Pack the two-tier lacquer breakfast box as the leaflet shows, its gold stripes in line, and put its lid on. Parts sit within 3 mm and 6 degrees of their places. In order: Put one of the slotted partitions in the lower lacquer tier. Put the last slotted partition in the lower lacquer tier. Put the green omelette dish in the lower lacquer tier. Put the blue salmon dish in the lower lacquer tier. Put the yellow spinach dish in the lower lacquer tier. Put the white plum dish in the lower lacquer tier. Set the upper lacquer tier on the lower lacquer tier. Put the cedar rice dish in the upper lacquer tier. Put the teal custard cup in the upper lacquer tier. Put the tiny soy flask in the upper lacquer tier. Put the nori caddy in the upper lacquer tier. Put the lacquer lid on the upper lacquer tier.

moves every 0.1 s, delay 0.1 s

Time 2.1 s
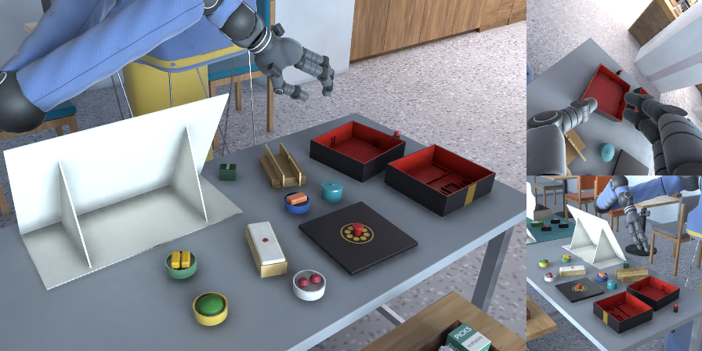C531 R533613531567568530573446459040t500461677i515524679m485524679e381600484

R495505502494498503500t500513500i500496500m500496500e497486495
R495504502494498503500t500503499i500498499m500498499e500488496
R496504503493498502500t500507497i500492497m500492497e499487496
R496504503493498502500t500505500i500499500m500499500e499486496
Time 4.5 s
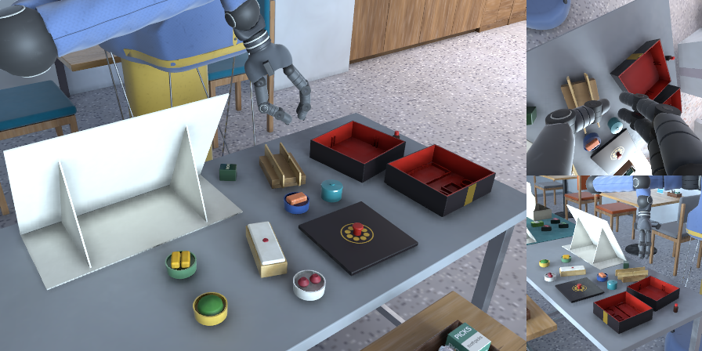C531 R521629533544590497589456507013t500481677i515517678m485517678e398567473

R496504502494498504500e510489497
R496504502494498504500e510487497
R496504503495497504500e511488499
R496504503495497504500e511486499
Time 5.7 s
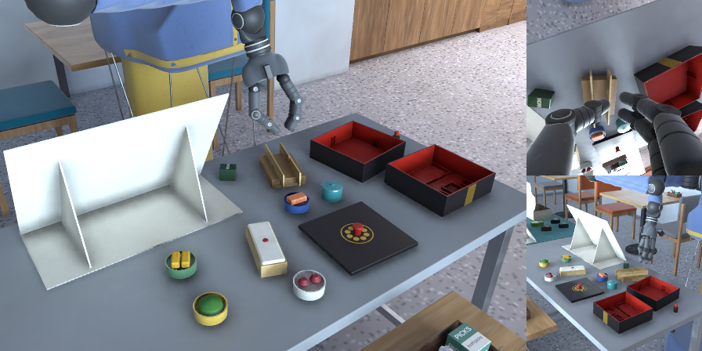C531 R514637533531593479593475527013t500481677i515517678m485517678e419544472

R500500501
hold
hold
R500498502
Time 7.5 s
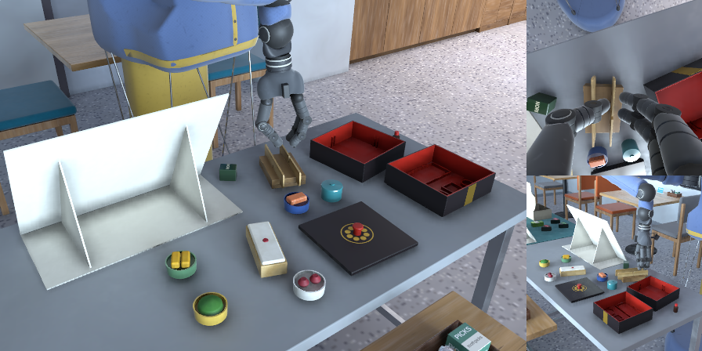C531 R517646531508600498596492526013t500481677i515517678m485517678e425532474

R500510501e500508499
R500506502t500505500i500496500m500496500
Ri500495500m500495500
R500499501500500500500t500505500i500495500m500495500
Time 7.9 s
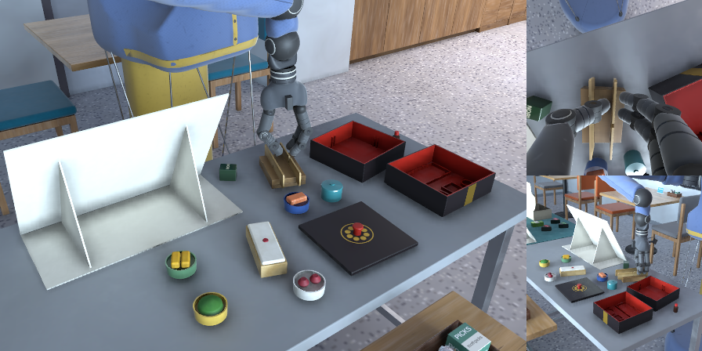C531 R517652531505600501596494526012t500482677i515517678m485517678e426534474

Rt500505500i500495500m500495500
Rt500505500i500495500m500495500
Rt500501500i500495500m500495500
Rt500505497i500496498m500496498
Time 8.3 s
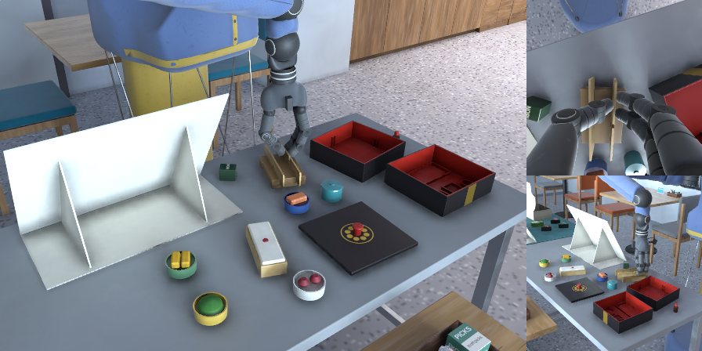C531 R517652531505600501596494526001t500488677i515512679m485512679e426534474

Rt500515492i500489494m500489494
Rt500525487i500483491m500483491
Rt500526486i500482491m500482491
Rt500524487
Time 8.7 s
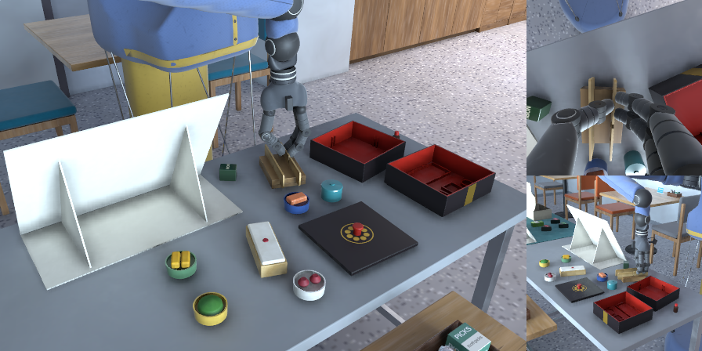C531 R517652531505600501596494526000t500489676i515510677m485510678e426534474

Rm500482491
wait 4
R500499501
hold
hold
R500495501
R500489501
R500481502e496481502
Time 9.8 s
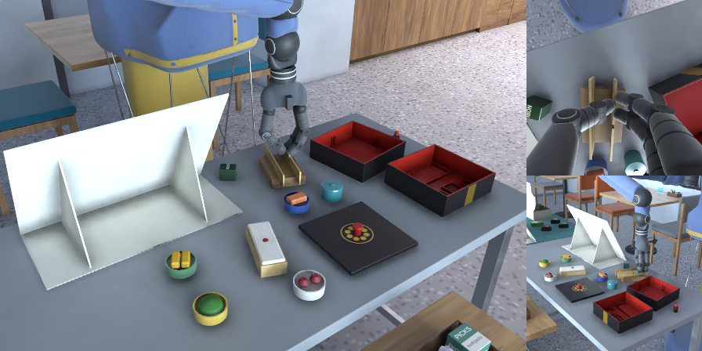C531 R517651531506600501596494526000t500490676i515510677m485510677e426534474

R501476502500499500500e498468505
R506475502500493500500e501474505
R510479502500485501500e506483504
R515485502499478501500e513489504
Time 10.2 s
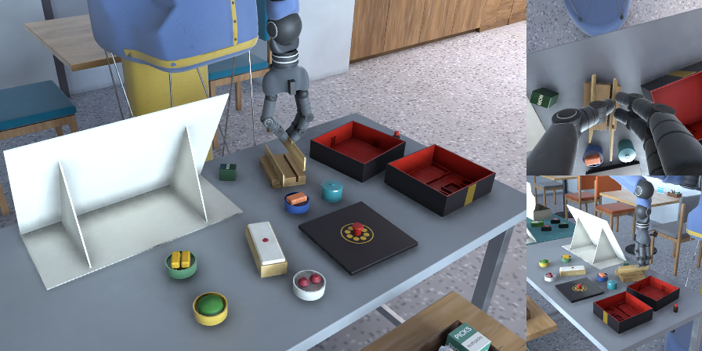C531 R518641531506600502594494534000t500490676i515510677m485510677e426523475

R519489502499472501500e519491505
R521490503499470501500e520491505
R521490503500470500500e519492506
R520492504500470500500e517492505
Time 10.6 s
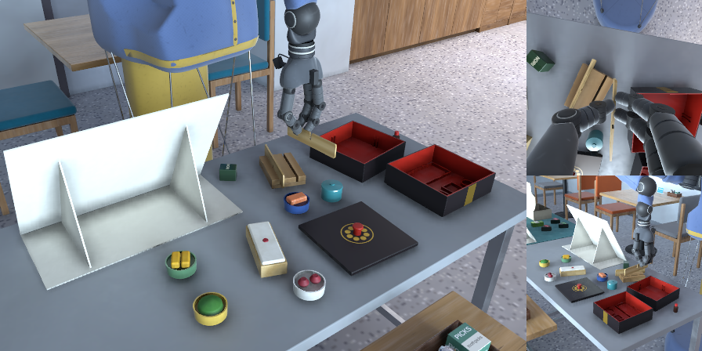C531 R527636532503600502572496569000t500490676i515510677m485510677e434517478

R520493503500470500500e519493506
R521495503500470500500e520494506
R521496504500470500500e521495507
R521498503500470500500e521496507
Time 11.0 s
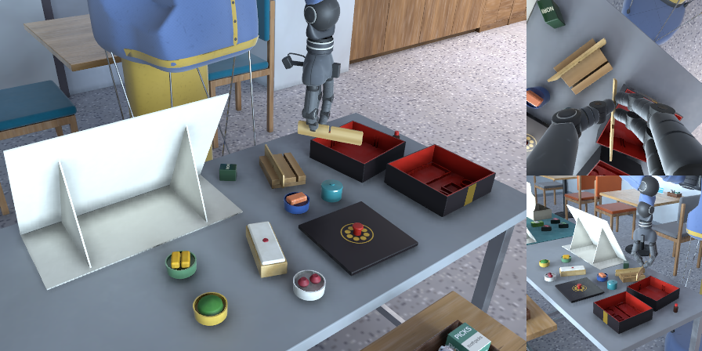C531 R536634533501600503533497594000t500490676i515510677m485510677e444513481

R520500503500470500500e521497507
R520501503501470499500e521497508
R520503504501470499500
R520504504501470499500
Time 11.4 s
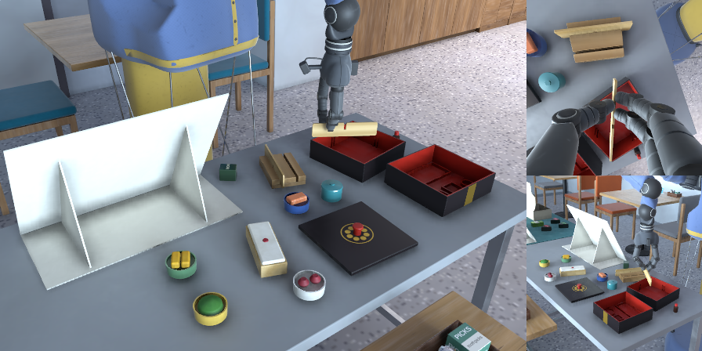C531 R545635534498600504487495599000t500490676i515510677m485510677e454511485

R520505503501470500500
R519505503501471500500e522498510
R518505503501474499500e520497510
R513502503501481499500
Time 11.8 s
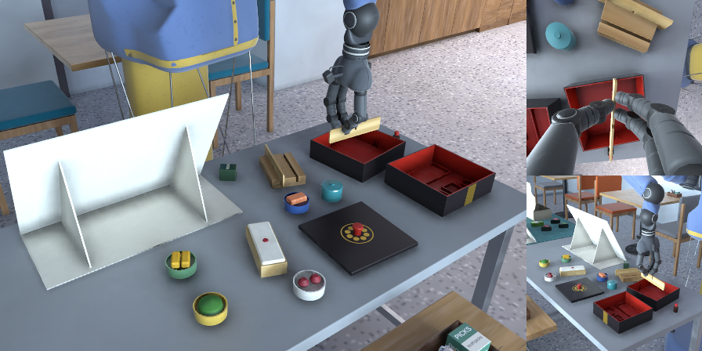C531 R554638535496600505444493583000t500490676i515510677m485510677e464510489

R508501502501488499500
R503500501500494499500
hold
hold
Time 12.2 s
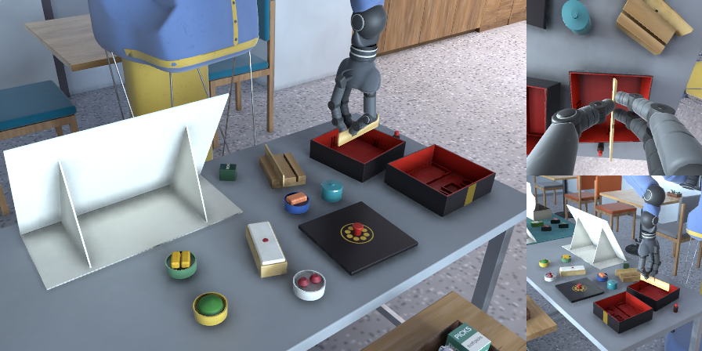C531 R557639535496600505432493573000t500490676i515510677m485510677e468509491

R500501501500500500500
R500504500
R500509500500499500500
R500514500
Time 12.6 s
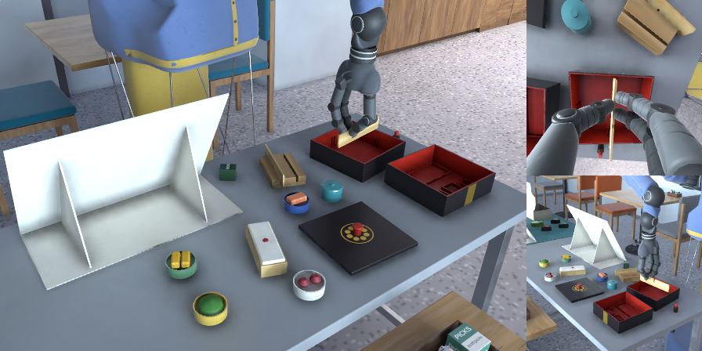C531 R557640534496600505431493572000t500490676i515510677m485510677e468510491

R500519501
R500521501
R500519502
R500515502
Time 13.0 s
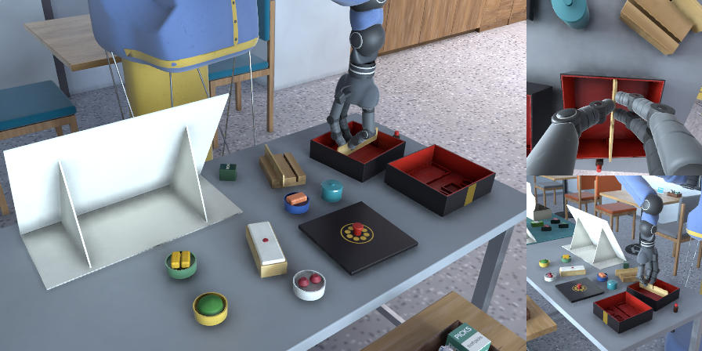C531 R557649534495600505431493572000t500490676i515510678m485510677e470515490

R500510501
R500505501e503502501
Re503499502
hold
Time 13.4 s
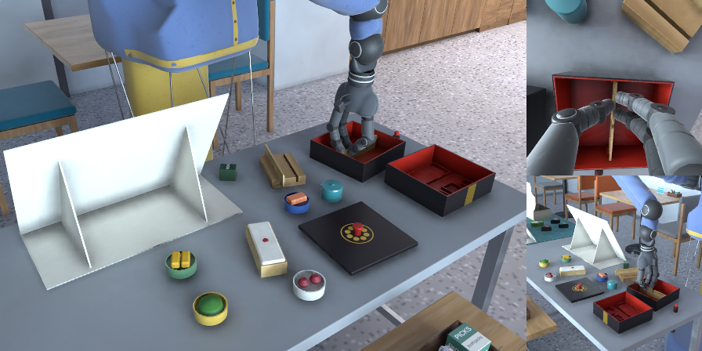C531 R557653534495600505431493572000t500490676i515510677m485510677e472518490

hold
hold
Rt500512494i500490496m500491496
Rt500499500i500499500m500499500
Rt500498500i500501500m500501500
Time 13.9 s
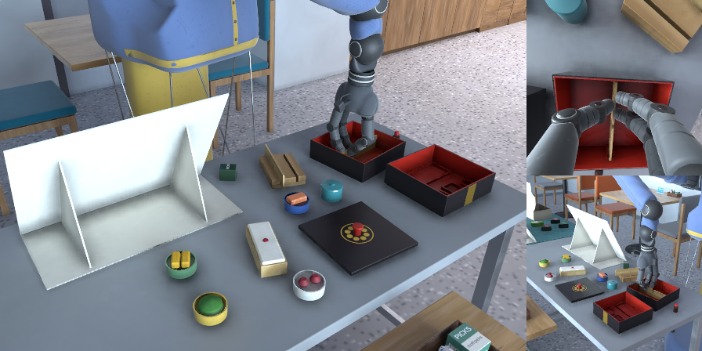C531 R557653534495600505431493572000t500489676i515510677m485510677e472518490

Rt500498500i500503500m500503500
Rt500497500i500504500m500504500
Rt500496500i500505500m500505500
Rt500495500m500504500
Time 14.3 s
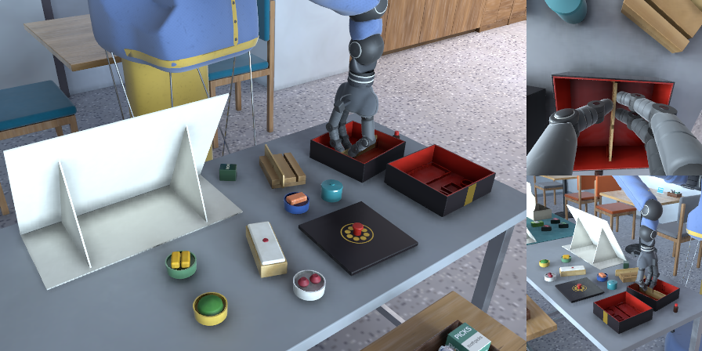C531 R557653534495600505431493572004t500486676i515513678m485513678e472518490

Ri500503500
hold
hold
R500495501m500501500
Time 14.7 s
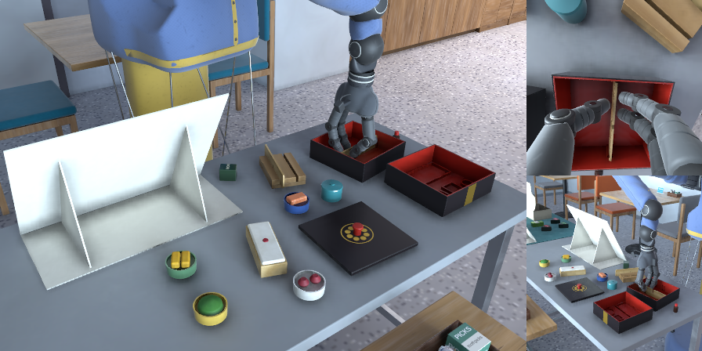C531 R557653534496600505431493572013t500481676i515517678m485516678e472518490

R500487501
R498478501499498500500
R494470500498496498500
R485469496495492494500
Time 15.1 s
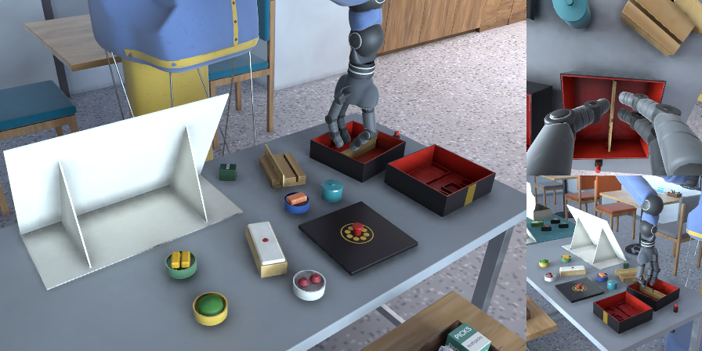C531 R556647534496600504429494571013t500481676i515517678m485517678e470515490

R473477492491485489500
R465483489488480487500
R464485488487478487500e448484488
R464487489486478489500
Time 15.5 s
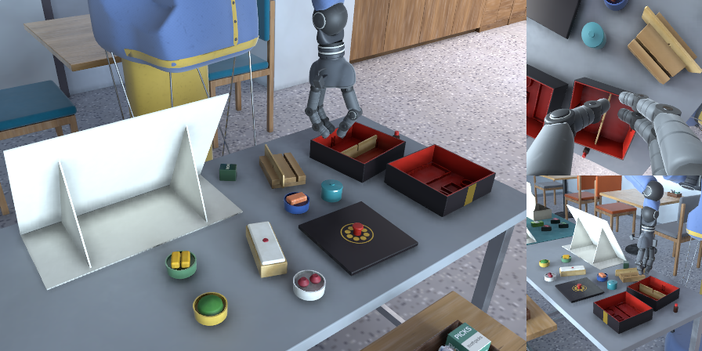C531 R544637529514599491415516551013t500481676i515517678m485517678e453506486

R462490488485477492500
R460495486486476497500
R458500485487475501500
R458503484488475505500e450521487
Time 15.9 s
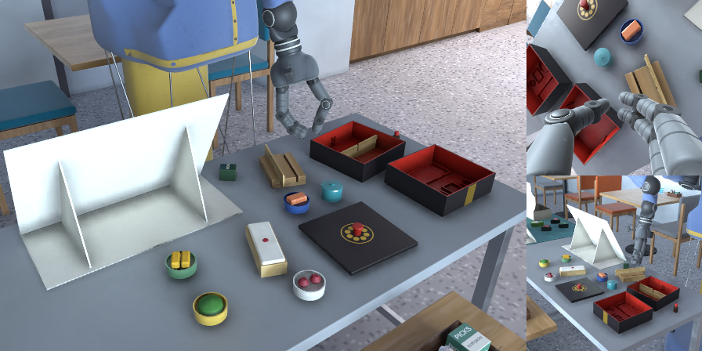C531 R528634522529593478406532512013t500481676i515517678m485517678e432502482

R458506485490476508500e454524489
R466506488492481507500e464514494
R478503492494487505500
R488502496497492504500
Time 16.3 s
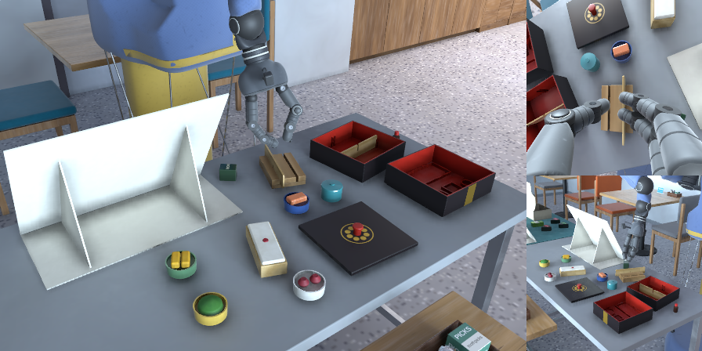C531 R511636515528592474405522476013t500481676i515517678m485517678e412509478

R496500500
R499499501
hold
hold
R501500500501500502500
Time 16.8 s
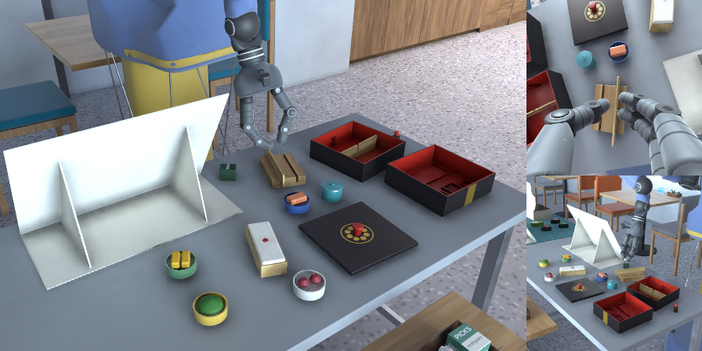C531 R509637515527593474406519472013t500481676i515517678m485517678e409509478

R502503499503500505500
R504507497506501508500
R506511495509501512500
R507513494511500514500
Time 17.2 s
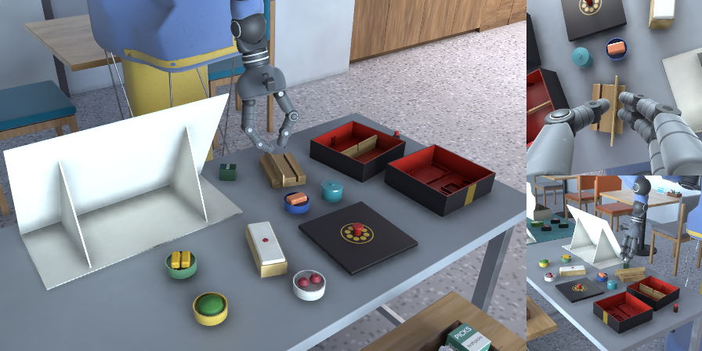C531 R509639514520596479405514473013t500481676i515517678m485517678e412510478

R507514494512501515500e526504500
R505514495510501513500
R504514497507500509500
R501513499503500505500
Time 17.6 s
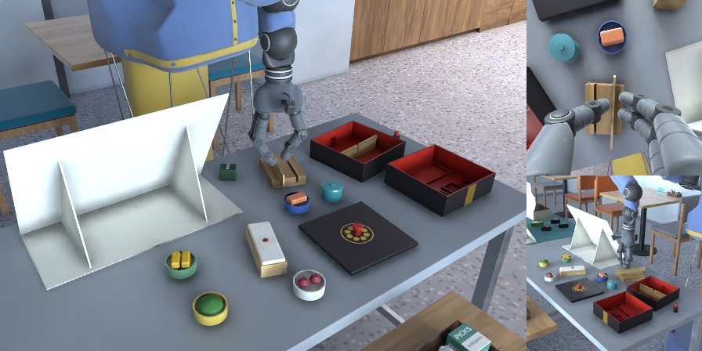C531 R512646511499600495403498475013t500481676i515517678m485517678e424511478

R500511500501500502500
R500508501
R500505501t500503500i500496500m500497500
Rt500504500m500496500
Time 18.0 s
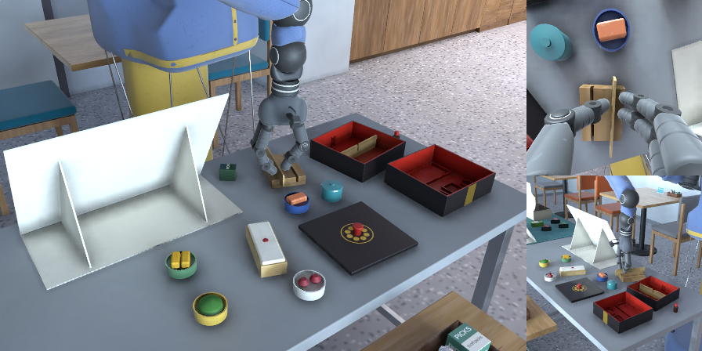C531 R512652510494600499403494475013t500481676i515517678m485517678e428515478

Ri500496500
Rt500504500i500495500m500496500
Rt500504500m500496500
Rt500504500i500495500m500496500
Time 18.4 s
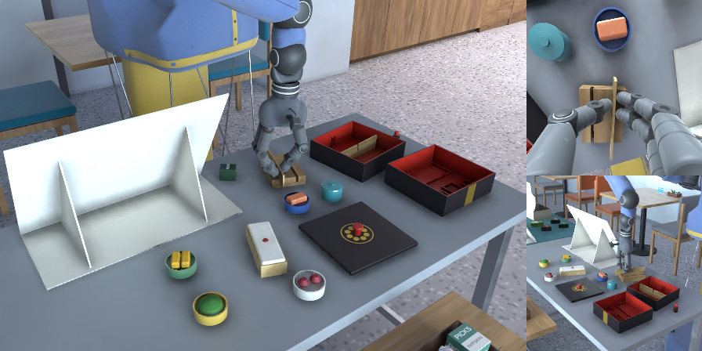C531 R512652510494600499403494475005t500485676i515513678m485513678e428515478

Rt500499500i500498500m500496500
Rt500504499i500497499m500497499
Rt500514493i500490495m500491495
Rt500523488i500483492m500485492
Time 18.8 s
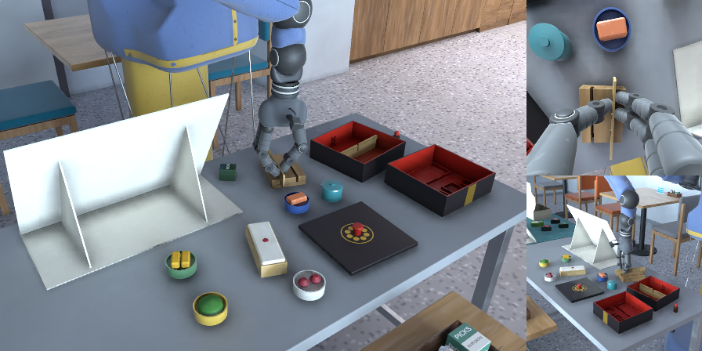C531 R512652510494600499403494475002t500486677i515510678m485510678e428515478

Rt500524487i500481491m500482492
hold
Rm500483492
hold
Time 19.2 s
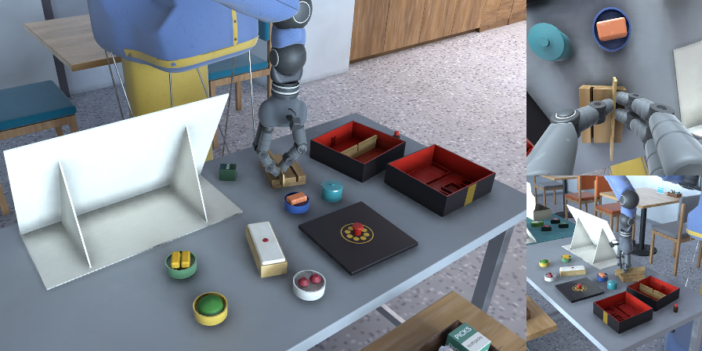C531 R512652510494600499403494475000t500489675i515509678m485510677e428515478

hold
R500495502
R500490502
R500482501
R502476502e495486503
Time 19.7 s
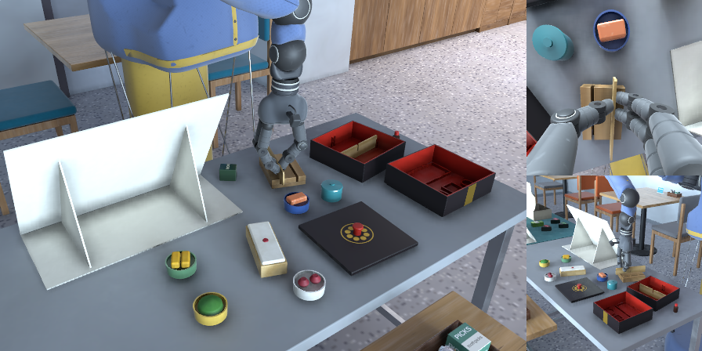C531 R512650510494600499403494475000t500489675i515509678m485510677e427514478

R510475505500498500500
R519476509500495500500
R532481513500492501500
R541485517500490501500
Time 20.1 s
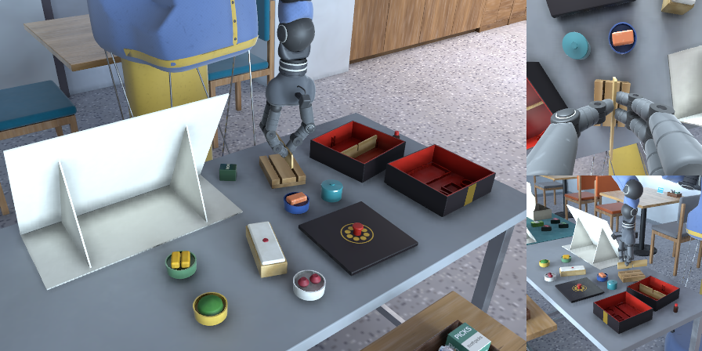C531 R518640513495600498405495470000t500489675i515509678m485510677e429507480

R546488520499489500500e546490514
R545490520499489500500e546491516
R545492520500489500500e544496515
R545497520500489500500e543500515
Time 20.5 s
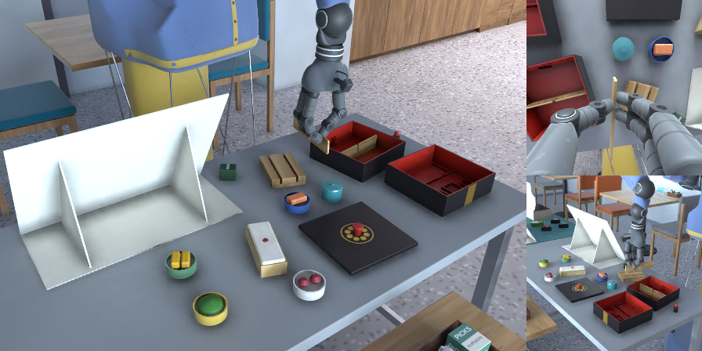C531 R538635521494600497411493454000t500489675i515509678m485509677e450503486

R546502519500489499500e544503517
R545506520500489500500
R543507519500490500500
R539508518499491499500
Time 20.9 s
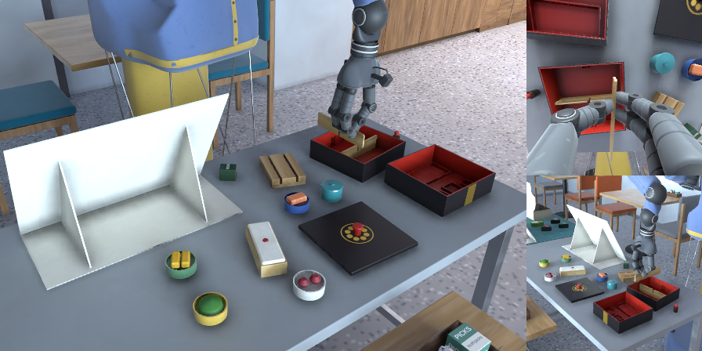C531 R559637529493600496421492440000t500489675i515509678m485509677e470503495

R529505513499493499500
R517503509500495499500
R507500504
R502499502
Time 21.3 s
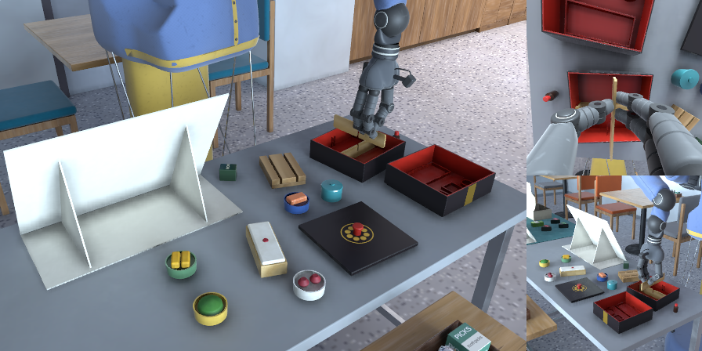C531 R570639534494600495427492433000t500489675i515509678m485509677e483505501

hold
hold
R500500502
R500502502
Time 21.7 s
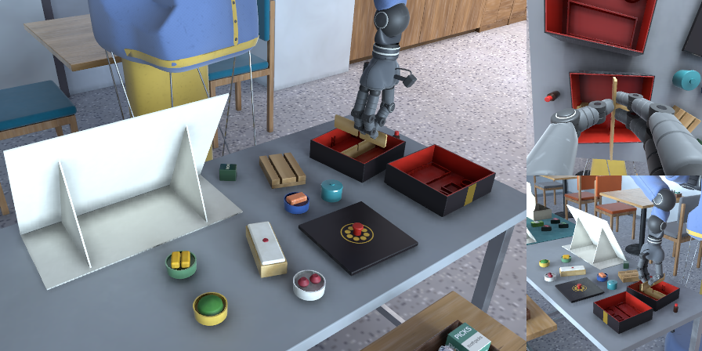C531 R570639534495600495427493433000t500489675i515509678m485509677e484505501

R500507502499500500500
R500513503
R500518502
R499522501e508514500
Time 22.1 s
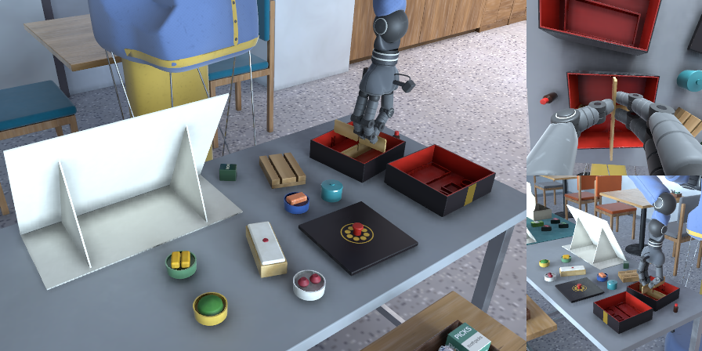C531 R570644535495600495427492433000t500489675i515509678m485509677e485508501

R499520501e506511500
R500514502e504511499
R500509502e503510499
R500504501e503507500
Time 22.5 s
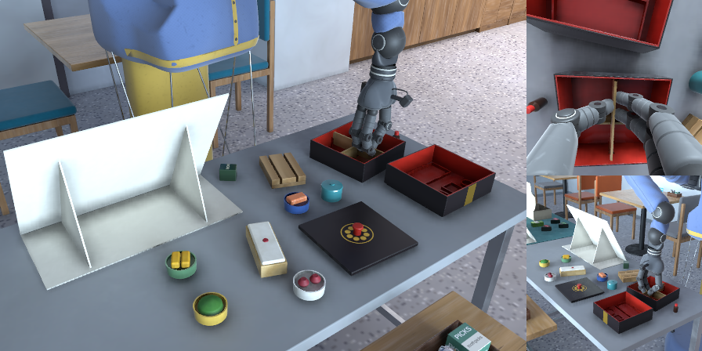C531 R570653535494600495427492433000t500489675i515509678m485510677e487512501

R500501501e502505500
Re501505499
hold
hold
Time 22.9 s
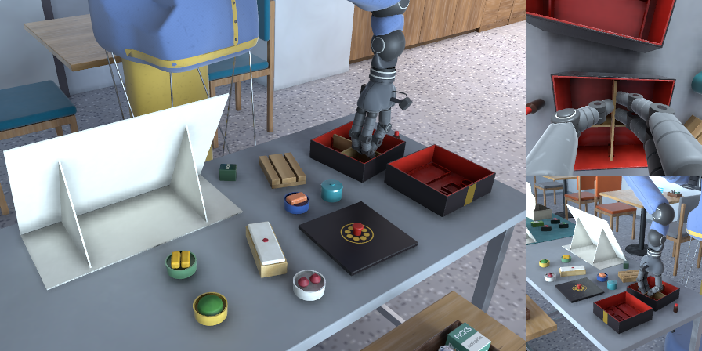C531 R570654535495600494427492433000t500489675i515509677m485510677e488514501

Rt500517492i500486493m500487494
Rt500506497i500495498m500495498
Rt500499500i500501500m500501500
Rt500498500i500502500m500502500
Rt500497500i500503500m500503500
Rt500496500i500504500m500504500
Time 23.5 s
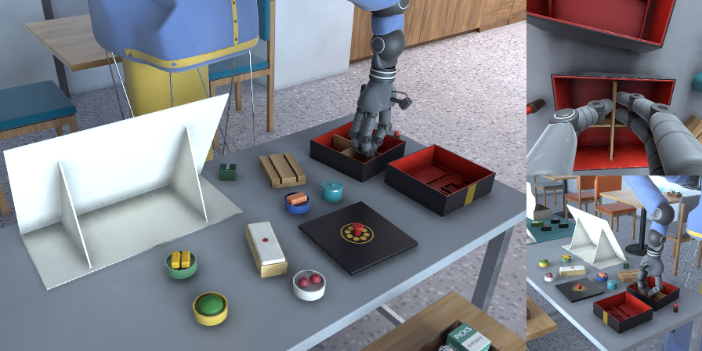C531 R570654535495600494427492433003t500487676i515511678m485512678e488514501

hold
Ri500504500m500503500
R500497501t500499500m500502500
R500491501t500499500m500502500
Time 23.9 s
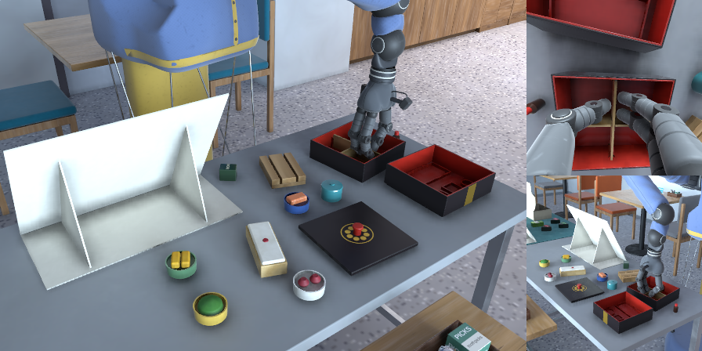C531 R570653535495600494427492433010t500483676i515515678m485515678e488514501

R499482501t500495500i500505500m500505500
R496474497499502500500t500487500i500513500m500513500
R491470491498506499500t500485501i500515501m500514501
R481478478496513495500i500511500
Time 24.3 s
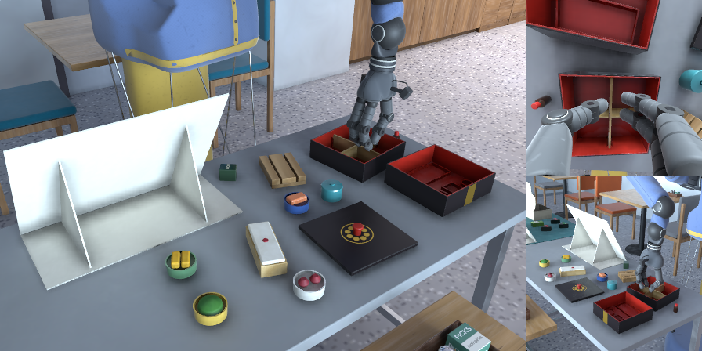C531 R569645533495600494425492435025t500475676i515523678m485523678e485510501

R470489467495519493500m500506500e456496476
R466493461495522492500e451499475
R466493460495523491500i500501500e448501476
R466494462496522490500e445503477
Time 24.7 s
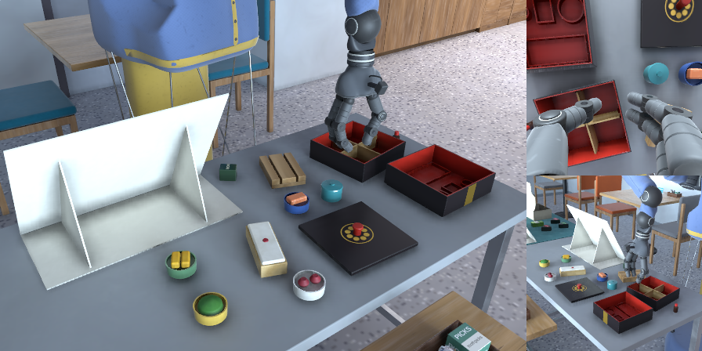C531 R556640517504599487408498460041t500467677i515531678m485531678e467506492

R467493463496522490500
R467493462496523490500
R466495463497522490500
R464496463499522491500e442510486
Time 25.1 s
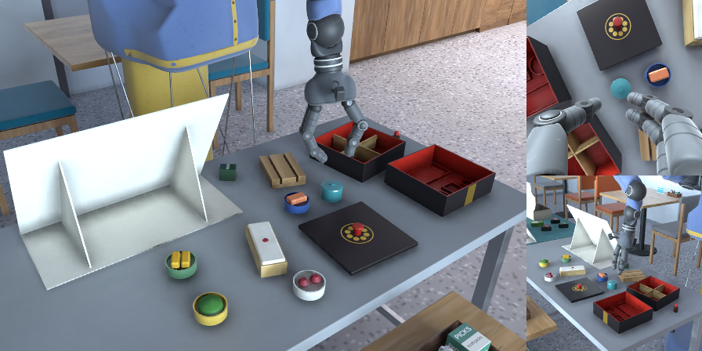C531 R541637500514597479401513493042t500467677i515531678m485532678e442507483

R464496464500522491500e445509490
R465496465500521492500e445511492
R463497465500521492500e445514494
R462498466501522493500e447515496
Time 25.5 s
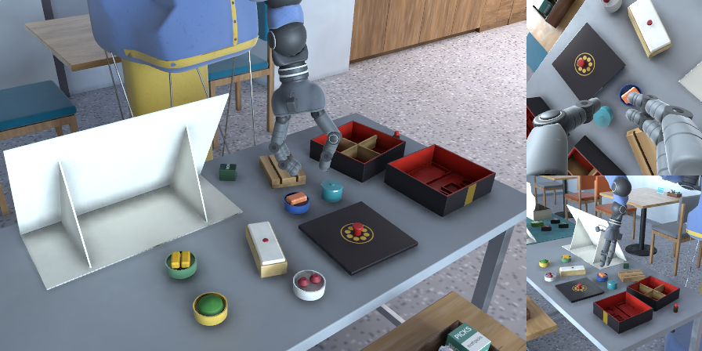C531 R527636485519595474406525522042t500467677i515531678m485532678e416511478

R462499467502522493500e447516498
R462500468503521494500
R461501468503522495500e449528500
R460502469503522496500e453528502
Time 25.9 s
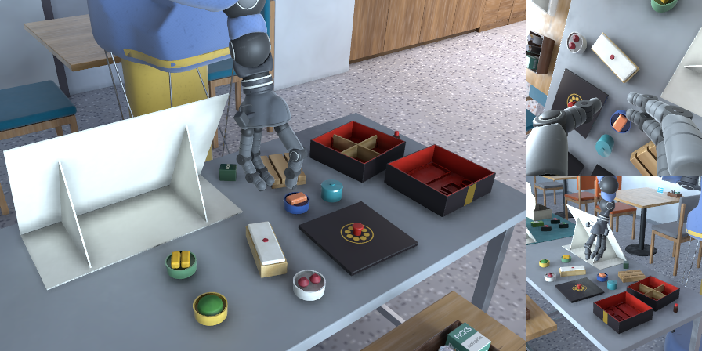C531 R508636467520594471424534556042t500467677i515531678m485532678e393517477

R459503470504522496500
R459502471504522497500
R458502471503522498500
R458503471503522498500e468509508
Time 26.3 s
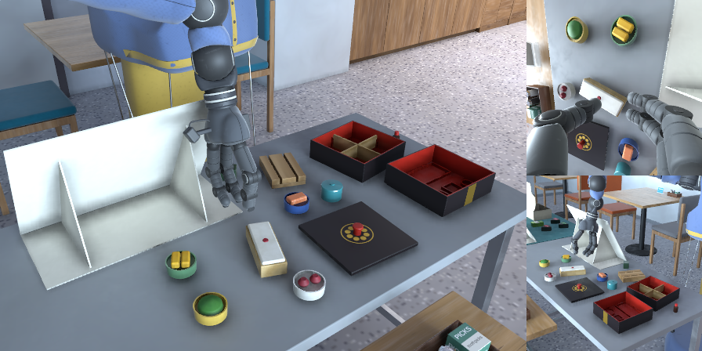C531 R489638453516594471450533580042t500467677i515531678m485532678e373527479

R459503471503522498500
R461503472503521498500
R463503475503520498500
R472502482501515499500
